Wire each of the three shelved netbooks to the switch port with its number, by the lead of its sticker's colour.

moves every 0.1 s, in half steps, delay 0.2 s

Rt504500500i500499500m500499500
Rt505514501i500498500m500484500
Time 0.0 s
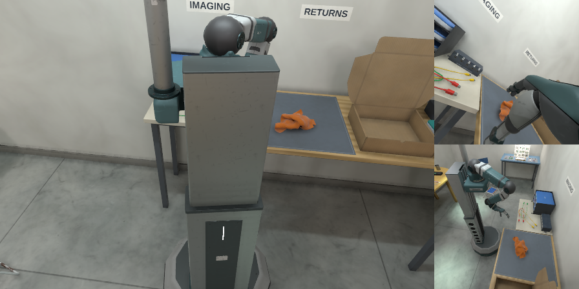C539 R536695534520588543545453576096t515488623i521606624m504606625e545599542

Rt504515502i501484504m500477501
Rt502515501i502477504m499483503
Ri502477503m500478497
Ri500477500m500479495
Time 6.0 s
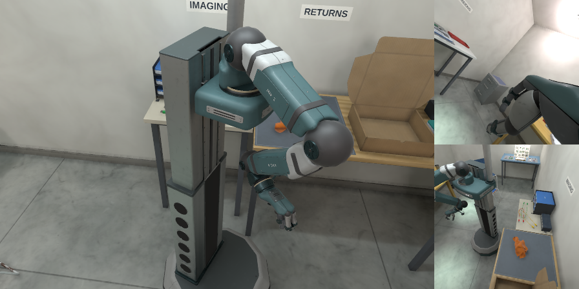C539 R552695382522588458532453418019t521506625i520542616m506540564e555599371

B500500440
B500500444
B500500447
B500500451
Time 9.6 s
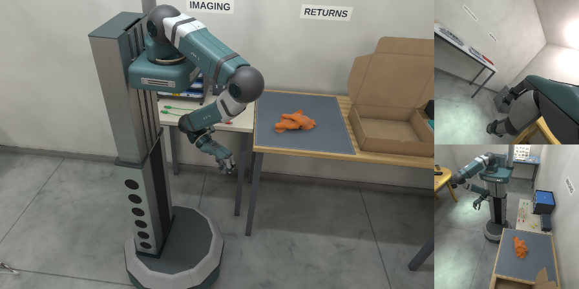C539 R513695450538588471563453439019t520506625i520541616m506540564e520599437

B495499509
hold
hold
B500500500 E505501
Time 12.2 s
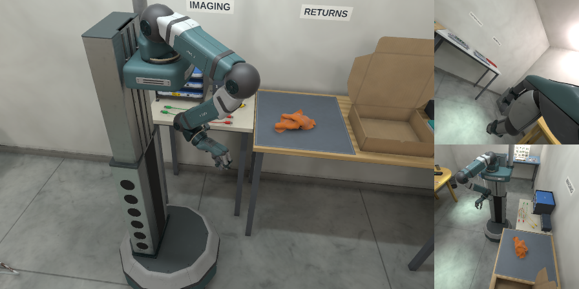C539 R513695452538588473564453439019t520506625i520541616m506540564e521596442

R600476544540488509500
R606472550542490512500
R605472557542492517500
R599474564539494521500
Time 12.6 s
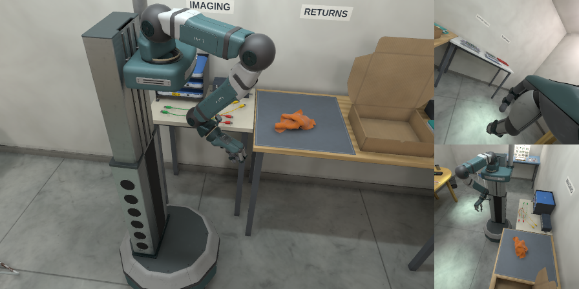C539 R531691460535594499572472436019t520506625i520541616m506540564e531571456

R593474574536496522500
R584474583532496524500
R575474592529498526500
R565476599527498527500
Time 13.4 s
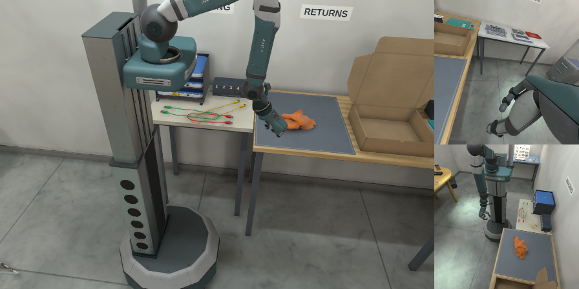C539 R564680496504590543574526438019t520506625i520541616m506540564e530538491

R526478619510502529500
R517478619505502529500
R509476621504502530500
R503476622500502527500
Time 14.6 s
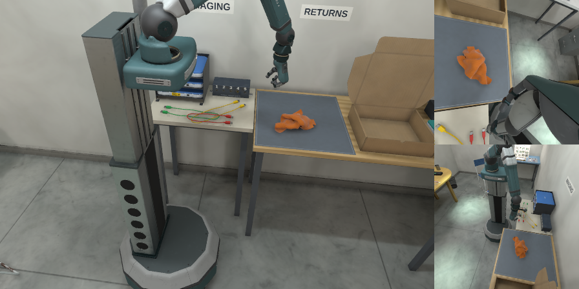C539 R562664572456579543542561432019t520506625i520541616m506540564e520540535

R452476605481500516500
R449476604480502514500
R451476598479502511500
R455478589480500510500
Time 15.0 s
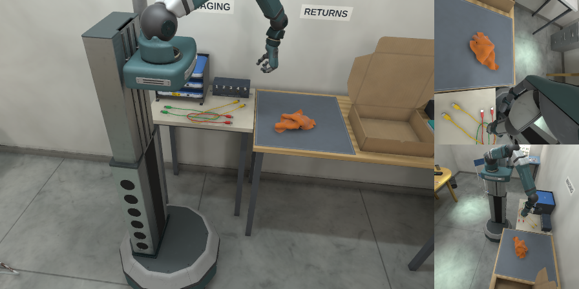C539 R552659595448579533535555424019t520506625i520541616m506540564e514548549

R461482578483500506500
R470486560487500504500
R479488544490500503500
R491492522495500503500
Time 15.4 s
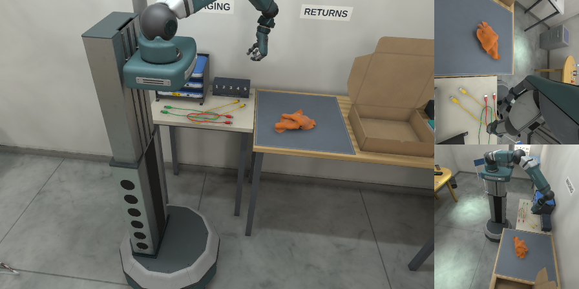C539 R542655612444579523532546417019t520506625i520541616m506540564e508561559

hold
hold
hold
hold
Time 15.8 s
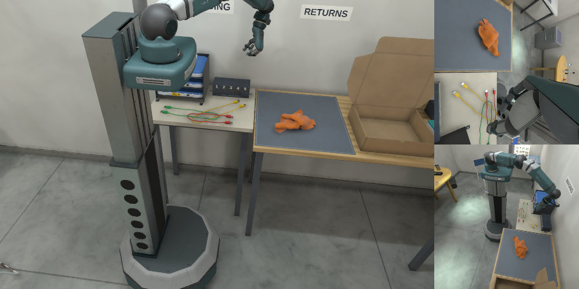C539 R541654615443580521532544416019t520506625i520541616m506540564e507566561

hold
R500502500
R499508498e500508500
R499516498e499516503
R500524500e500526500
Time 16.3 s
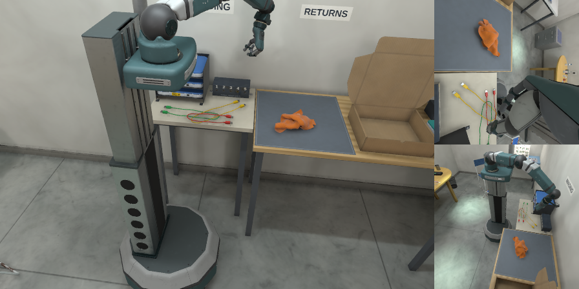C539 R541654615443579521532545416019t520506625i520541616m506540564e507566561

R500532500e502532499
R499542498e500542500
R502548499e500548500
R502556499e501554502
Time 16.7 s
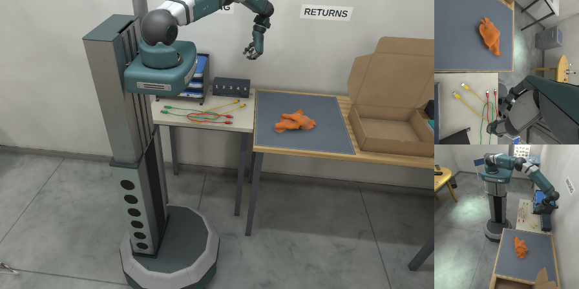C539 R541662615443579521532545416019t520506625i520541616m506540564e507573561

R500550500e501548502
R500542500e500542500
R500542500e500542500
R500538500e500538500
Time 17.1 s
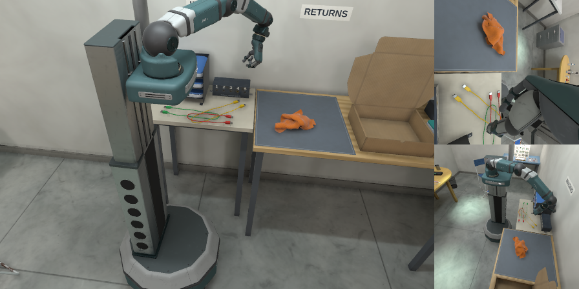C539 R541671615443579521532545416019t520506625i520541616m506540564e508583561

R500534500e500534500
R500534500e500536500
R499538498e500538500
R500542500e500542500
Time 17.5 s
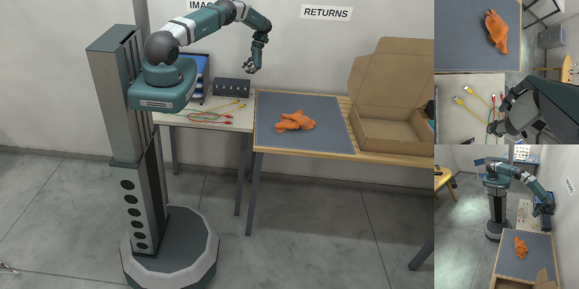C539 R541679615443579521532545416019t520506625i520541616m506540564e508591561

R500538500e500540500
R500540500e500540500
R499538498e500538500
R500540500e500542500
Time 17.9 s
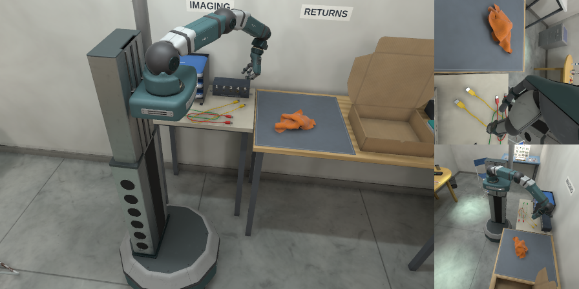C539 R541687615443579521532545416019t520506625i520541616m506540564e508600561

R500544500e500544500
R500540500e500540500
R500536500e500538500
R499540498e500540500
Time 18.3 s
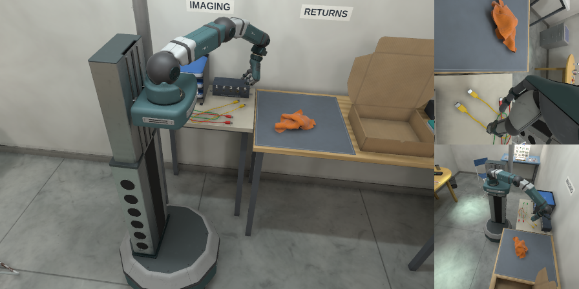C539 R541696615443579521532545416019t520506625i520541616m506540564e508608561

R500544500e500544500
R500540500e500542500
R500538500e500540500
R499542498e500542500
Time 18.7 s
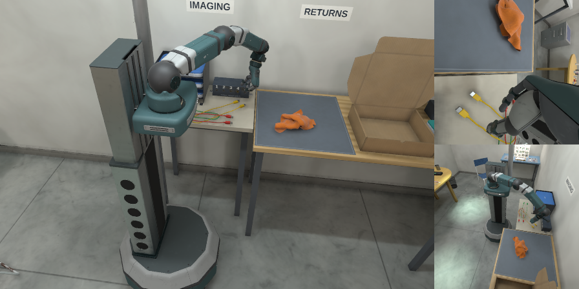C539 R541705615443579521532545416019t520506625i520541616m506540564e508617561

R500544500e500544500
R500542500e500542500
R500540500e500540500
R499538498e500538500
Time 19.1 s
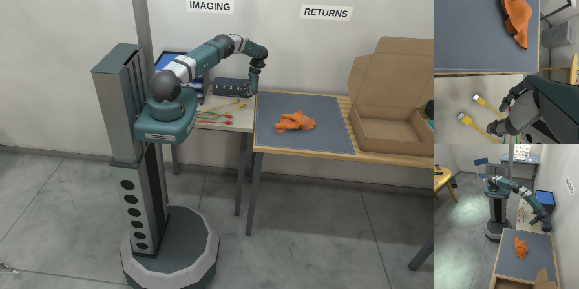C539 R541714615443579521532545416019t520506625i520541616m506540564e508626561

R500540500e500540500
R500536500e500538500
R500532500e497534499
R499524498e499528498
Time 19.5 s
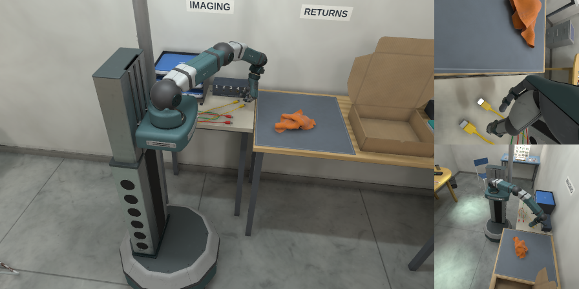C539 R541722615443579521532545416019t520506625i520541616m506540564e508634561

R500516500
hold
hold
R499502498
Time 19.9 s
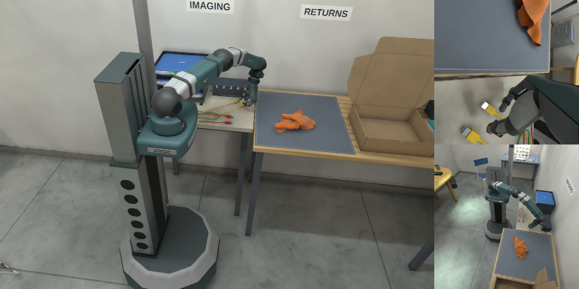C539 R541726615443580521532545416019t520506625i520541616m506540564e507638561

hold
hold
R500512496
R501524493498502501500
R501528493
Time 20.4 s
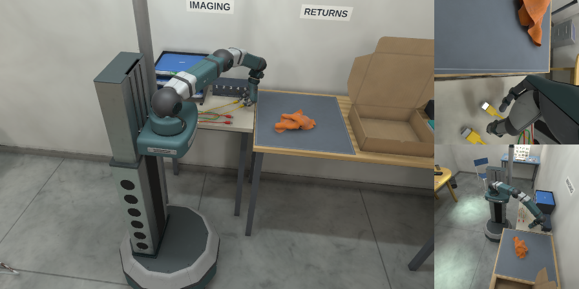C539 R541727615443579521532545416019t520506625i520541616m506540564e508639561

R501524497
R500518500
R500514500
hold
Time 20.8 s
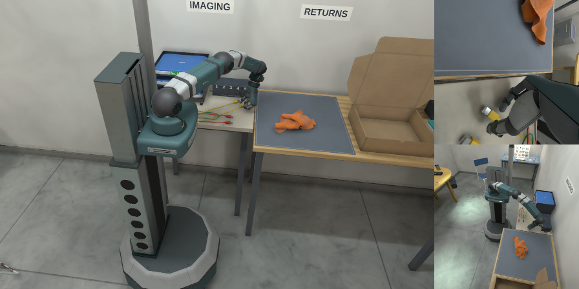C539 R541732614443579521531544416019t520506625i520541616m506540564e508642561

hold
Ri500502502
Ri500504502
Rt499513500i500505503
Rt499514500i500506503
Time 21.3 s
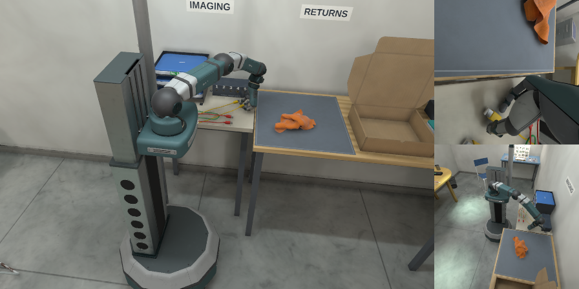C539 R541733614443579521531544416019t520506625i520540615m506540564e508643561

hold
Rt500510499i501507503
Rt501513498i502506503
Rt501516497i502505503
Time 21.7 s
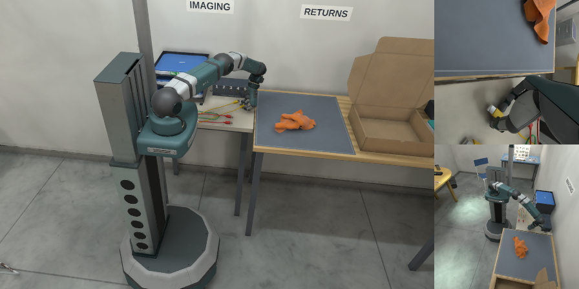C539 R541733614443580521531544416010t519516625i520542616m506540564e508643561

R499506498t501516497i502503503
Ri500501502
Rt501514499i499498501
Rt501513499i499496499
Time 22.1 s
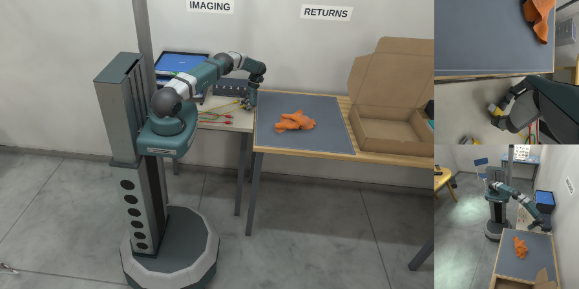C539 R541732614443580521531544416007t519520624i521544617m506540564e508642561

Rt502512500i499494498
Rt502511500i499494496
Rt503511500i499494494
Ri500495495
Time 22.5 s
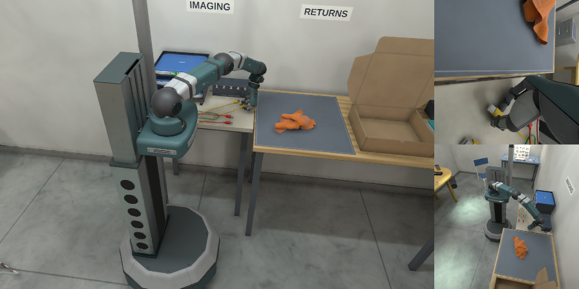C539 R541732614443580521531544416009t519517626i520542617m506540564e508642561

R496504497507496496500t504512498i500496495
R496500493518492491500t504513497i500496495
R496498491527488487500t505513496i500497497
R495498494531484482500
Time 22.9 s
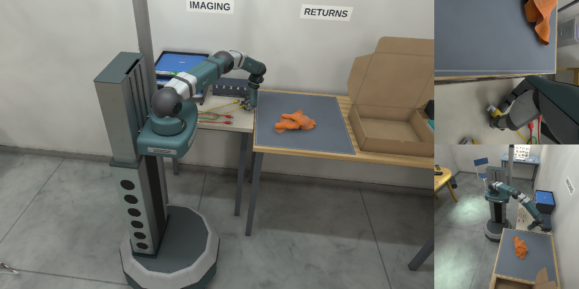C539 R541733613446580525536550421009t521517626i520542614m506540564e508636560

R494500496536480478500
R492502497538478474500t495505499i499498502
R493502499540476469500t492506499i499495500
R491502500541474466500t489507500i499493500
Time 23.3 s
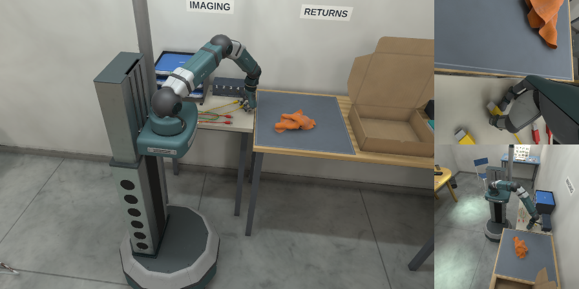C539 R541733613453580537553559439008t523518624i521543616m506540564e505617555

R493504499542474463500t491508500i500494498
R494506501538474461500t495510500i500495497
R496506500537476462500t503511501i500498497
R496506500534478461500
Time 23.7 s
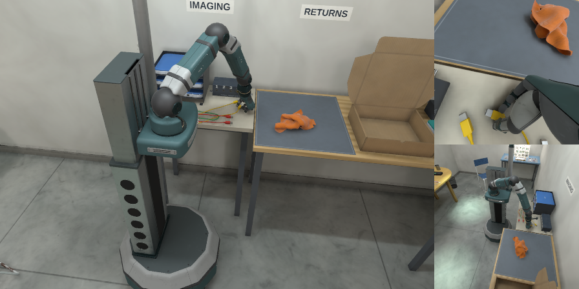C539 R540733614465578552577556469008t511516625i520539617m506540564e501607551

R496506500530480462500
R496506500526482467500
R496508502520486472500
R498508501516490479500
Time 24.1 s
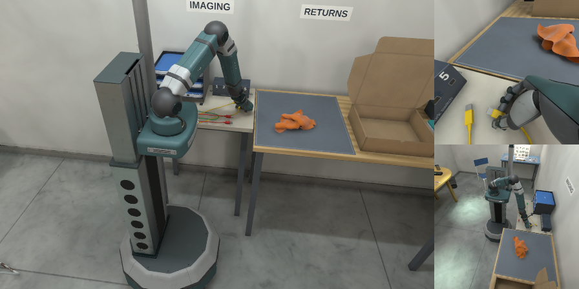C539 R539733614478572565593535493008t516518627i522542617m506540564e501607551

R500506500509496487500
R500504500t506502496i498498497
R503498501t508499495i498497496
R503490501500500500500t509501494i498496495
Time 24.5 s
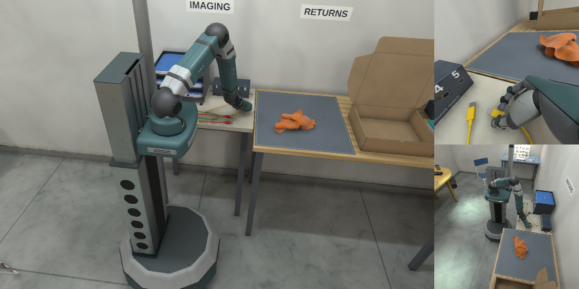C539 R539733614481570569596528498008t517518626i522542617m506540564e501608552

R503478501t507506494i498495495
R502472499t501509497
R502476499t494512500i500495499
R500486500
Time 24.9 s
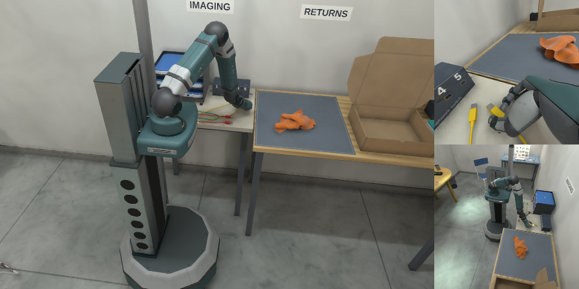C539 R539729614481570569596528498009t527517621i520542614m506540564e500605551

R500492500
hold
hold
hold
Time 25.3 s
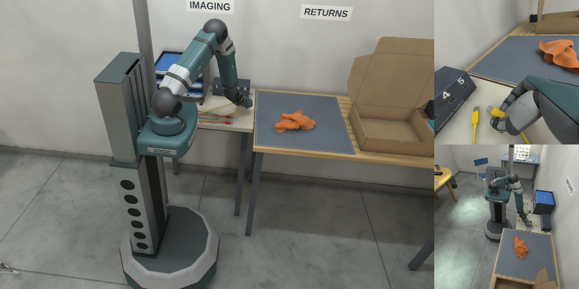C539 R539727614481570569596528498008t521517623i519542616m506540564e499604550

R499472494493498504500
R498444483482496509500
R497428468467494519500
R496430457454492528500
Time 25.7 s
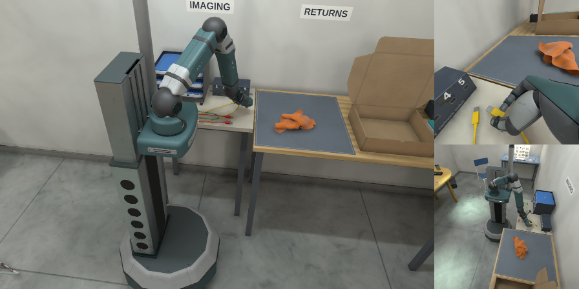C539 R539722613478573564595530497008t520518623i519542616m506540564e497598546

R499432453449490532500
R498434452450490534500
R497442454456490533500
R498450461462490530500
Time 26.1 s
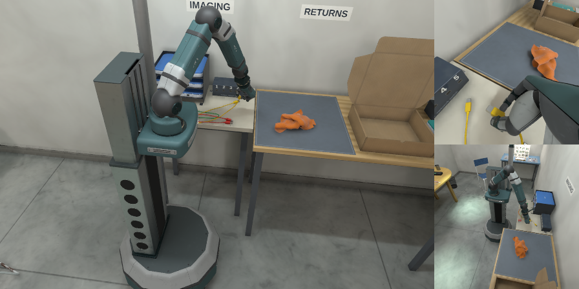C539 R537707601456584533586550489008t520518623i519542616m506540564e493588537

R498464470470492524500
R498474479479494520500
R499486489
R500494496
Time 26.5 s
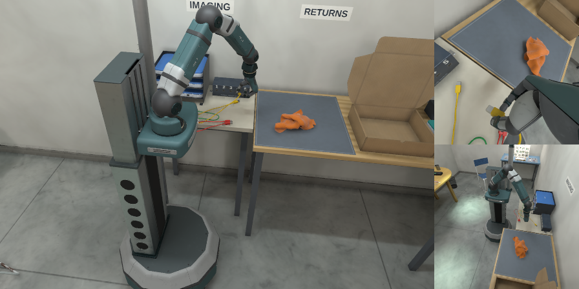C539 R536700595443581515579559483008t520518623i519542616m506540564e494588536

R501500497498500501500
hold
R500500500
hold
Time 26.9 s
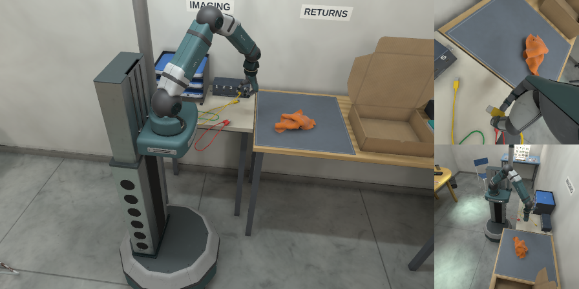C539 R536700594441580514578560482008t520518623i519542616m506540564e495588536

hold
hold
hold
R498500501
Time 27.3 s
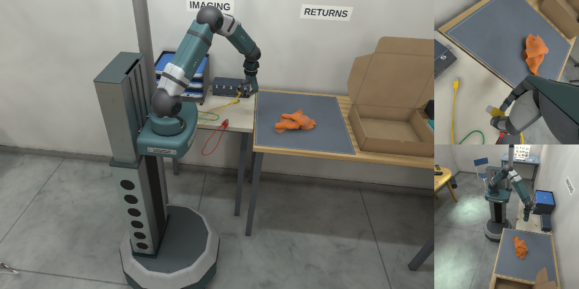C539 R536699594441580514578560482008t520518623i519542616m506540564e495588536

hold
hold
hold
hold
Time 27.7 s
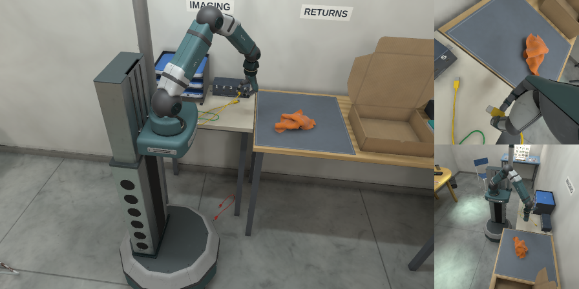C539 R536700594441580514578560482008t520518623i519542616m506540564e495588536

hold
R502500499 B499500500
R504500498
R506498499 B497500500
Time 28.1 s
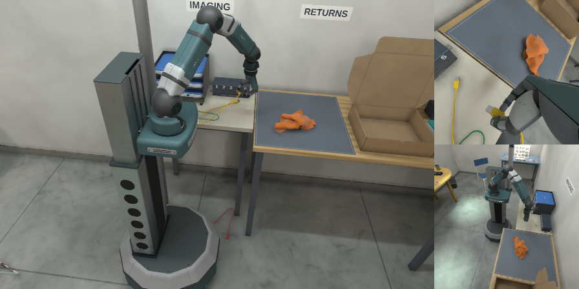C539 R536700594441580514578560482008t520518623i519542616m506540564e494588536

R508498498 B496500501
R510500497 B495500501
R510500497 B494500501
R516500496 B493500500
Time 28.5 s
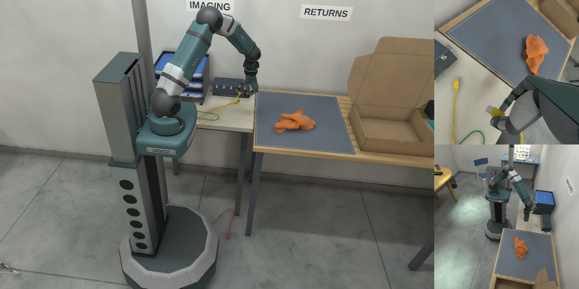C539 R536699594441580514578560482008t520518623i519542616m506540564e494589536

R516500496 B492500500
R518500496 B491500501
R521500496 B490500501
R522500496 B489500501
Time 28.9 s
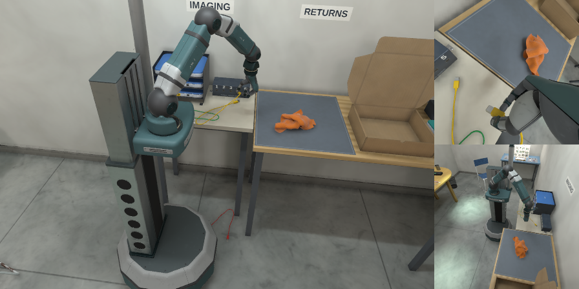C539 R536700594441580513578560482008t520518623i519542616m506540564e492590537

R525500497 B488500501
R527500496 B487500501
R527500496 B486500501
R529498495500502500500 B486500501
